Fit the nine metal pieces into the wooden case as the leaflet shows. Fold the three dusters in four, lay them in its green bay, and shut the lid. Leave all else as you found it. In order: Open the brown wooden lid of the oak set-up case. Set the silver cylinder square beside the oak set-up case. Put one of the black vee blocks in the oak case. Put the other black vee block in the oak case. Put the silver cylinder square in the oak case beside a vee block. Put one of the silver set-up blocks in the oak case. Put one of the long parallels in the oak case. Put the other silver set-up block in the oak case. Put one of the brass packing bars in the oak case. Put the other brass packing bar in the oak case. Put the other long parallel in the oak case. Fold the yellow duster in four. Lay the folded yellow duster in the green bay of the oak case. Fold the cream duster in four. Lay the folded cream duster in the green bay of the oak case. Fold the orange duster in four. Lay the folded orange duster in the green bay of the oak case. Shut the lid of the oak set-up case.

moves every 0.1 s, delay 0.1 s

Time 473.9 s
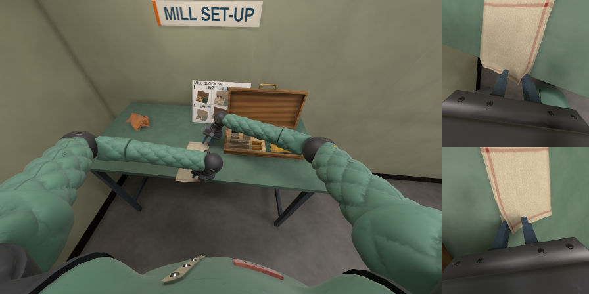C547 R475678420453588491412453509030e599611346 L467678357455588519588547491030e370600342 E503547

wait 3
R501497499 L502498499
R504493499 L504494498e504494506
R507488500e500495503 L506488497e508486510
R511481500e504491503 L510480495e512473518
R512475499 L511475494e515464522
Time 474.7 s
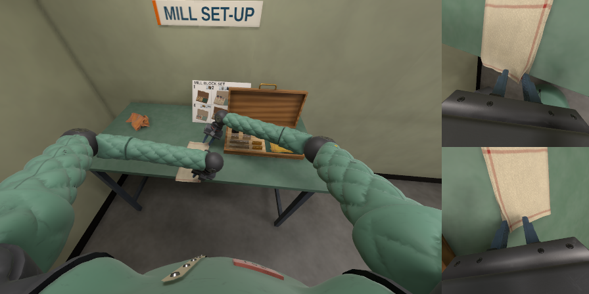C547 R477676420453588491412453509030e601610346 L469676356455588519588547491030e372598344 E503547

R514474495500503498500 L507475496500504499500e506467515
R513476491500506496504 L501479497499509498503
R510482485499509493500 L495486498499512497500
R508485482499511492503 L493490499499514496505
R507487481499512491500 L491491500500515496500
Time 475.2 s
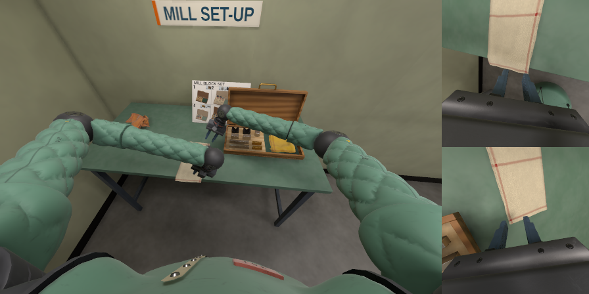C547 R482665417457590494411458516034e608603346 L470666355460589523588544481031e371584349 E503547

R507489480498512491503 L491492500500515496500
R508489480498512491500 L491493501499515497500
R508488480498511491500 L491492501499515497503e478484488
R508488479498511491500 L491492500500515496500e478484486
R508488479499512491505 L491492500500515496500
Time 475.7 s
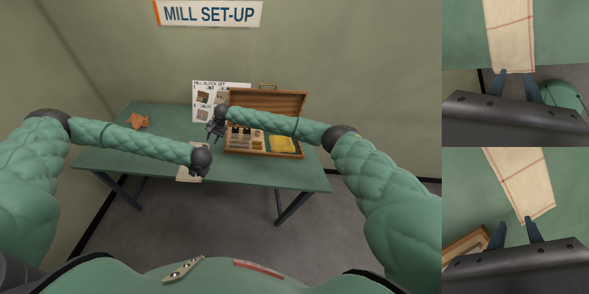C547 R486660408471596499411473536040e613597347 L466662356473591531582538458038e360577343 E503547

R508487479499512491500 L491492500499514497500
R508488478498511491500e497488505 L491492500499514497504
R508488478498511491500 L491492500500515496500
R508489479498512491505 L491492499500515496500
R507490478498512491500 L491492499500515496500
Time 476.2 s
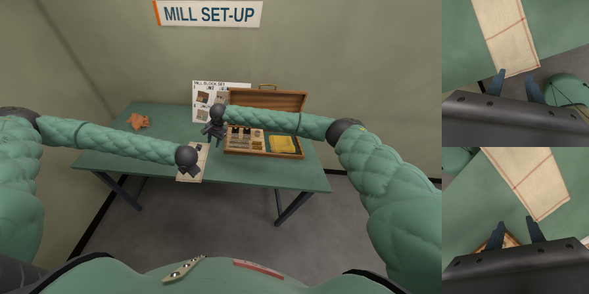C547 R490655397486599501417488555045e614590349 L461659357488593535571533437042e348570333 E503547

R506491478499512492500 L491492499499515496503
R504493478501511496500 L491492499499515496500
R503495477503511500500 L491492499500515496500
R502496478506510503500 L492494498500515497500e480489478
R501497478507510505503 L492495497500515497504e483489479
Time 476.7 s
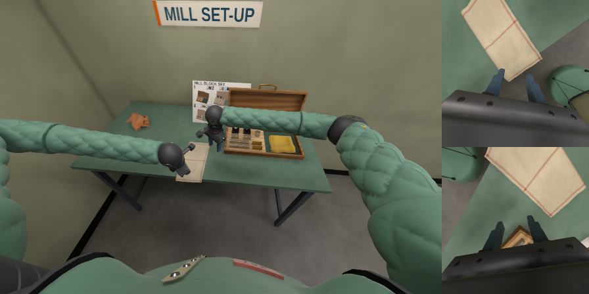C547 R492651387496600504430495571050e616589349 L456656357505593535553528420045e335565320 E503547

R499499478508510507500 L492496497499514496500e484491478
R498501478508510507500 L492496497500514496500e485492478
R498502477508510507500 L492497496502514497500
R498501477508510507500 L492499496504513499500
R498502477508510507500 L492500497508511500500
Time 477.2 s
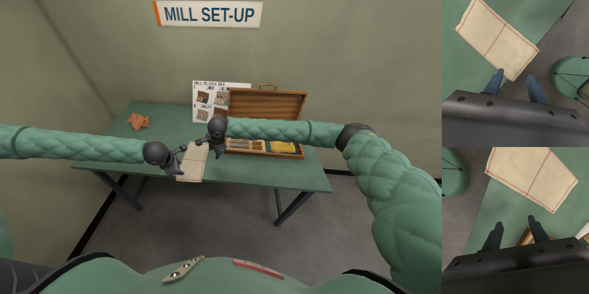C547 R491651376488597519445477580053e622594345 L451654356519593533533526409049e326560308 E503547

R499501478508510507503 L493500497511509501503
R499502478508510507500 L493501496512509501500
R499501478509510506500e503516492 L494501496512509501500
R498502477509510506500e501517492 L494502496512509501500
R498501478508510507500 L494502495512509501500
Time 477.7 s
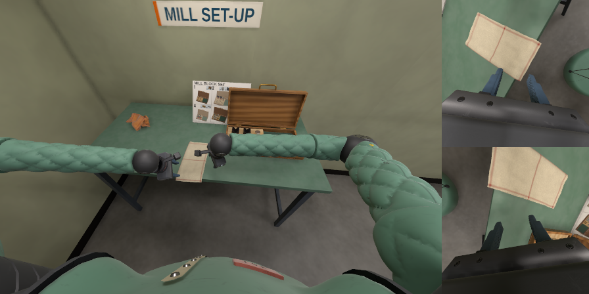C547 R490652365481591536464460584056e626603339 L447655355525586545516542411052e320562298 E503547

R497503479508510507500 L494503495513509501500
R496504481509510507500 L494504494513509501500
R494505482510507506500 L494504494513509501500
R493505484511504505500 L494504494512509502503
R491507486513501503500 L495505495512509501500
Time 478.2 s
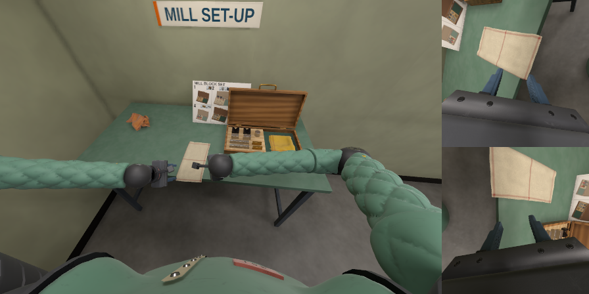C547 R488654356478582553484444581056e626614334 L443657353532575558501561421052e316565287 E503547

R490508487514498502500 L495504495513509501500
R488508489515497502500 L495504495513509501500
R487509490515497502500 L496505494512509501500
R487510490515497502500e487514498 L497505495512509501500
R487510490514497502500e487513498 L498505496513509501500
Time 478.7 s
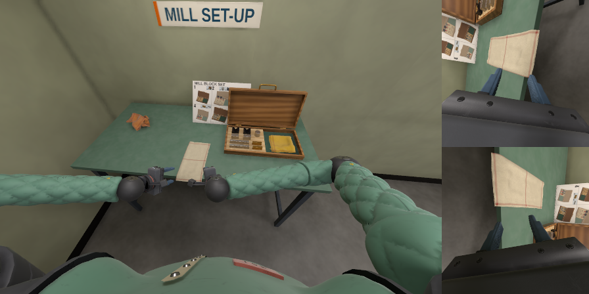C547 R482660350473564572485423562056e620625331 L440660351542561568487578439055e312568277 E503547

R486510490514497503500e487514497 L497507496513508501500
R487509491514497503500e487514495 L497509495513507500500
R488511492515498502500e488514496 L498514496513505498500
R490512493515498502500e488513495 L499519498514502496500
R491518496515498503500e490514494 L501523500515501495500
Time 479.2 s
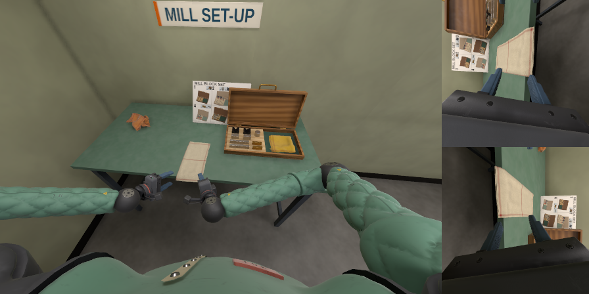C547 R475665346467545583486411543056e615631329 L439665349550546574481589458055e312572274 E503547

R493524499514498505500e492515491 L503524501514501494500
R495526501512499505500e493515491 L504521501513501495500
R498522503510500504500e494512493 L503517500511501496500
R499516502507500503500 L502512500508501497500e509515514
R500511501505499502500 L502508500506500498500
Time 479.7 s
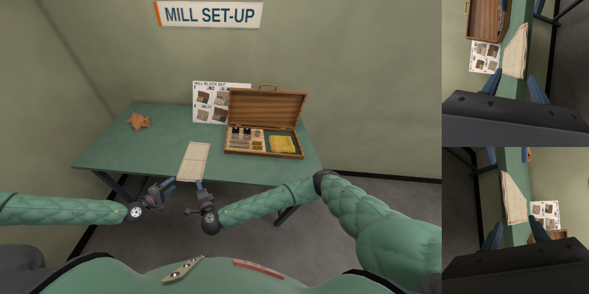C547 R472676346464522590492402520056e611638325 L439677350554523581488597480055e316584280 E503547

R500505501
R501502500501500501500 L501501499501500500500
hold
hold
hold
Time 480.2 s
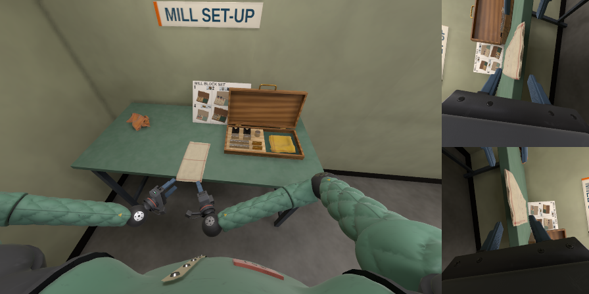C547 R471680347463517591494401516056e611640323 L440680350555518582490598485055e318587282 E503547

R500499501 L502499500
R500500503 L503499502
R500500504 L504500503
R500500504 L504500504
R499500505 L504500504
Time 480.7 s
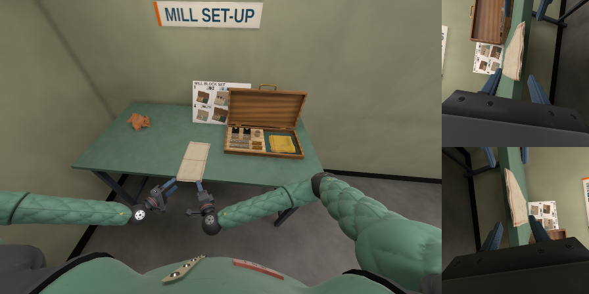C547 R471680348463517591494401516056e610640324 L441680351555518582490598485055e319587283 E503547

R499500505500500499500 L504500504
R499500505 L504500504
R499500504 L504500504501500500500
R499500504 L504500504
R499499505 L503500504
